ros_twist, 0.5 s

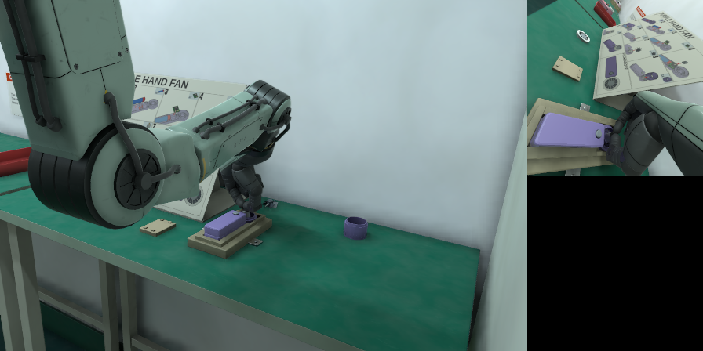R 575 125 40, 22 -15 -96, 43 90 -4, 0, tips 22 45 129, 25 67 131, 8 53 90, -13 49 79. Camera -90 -336 368, 80 51 -30, 55 -83 5

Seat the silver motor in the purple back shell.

twist: {linear: {x: -0.001, y: 0.000, z: -0.029}, angular: {x: 0.00, y: 0.00, z: 0.00}}
gripper: {position: 0.000}
thumb: {thumb_x: 0.002, thumb_y: 0.004, thumb_z: -0.004}
index: {index_x: 0.003, index_y: -0.008, index_z: -0.004}
middle: {middle_x: 0.000, middle_y: 0.000, middle_z: -0.004}
ring: {ring_x: 0.000, ring_y: 0.000, ring_z: -0.003}
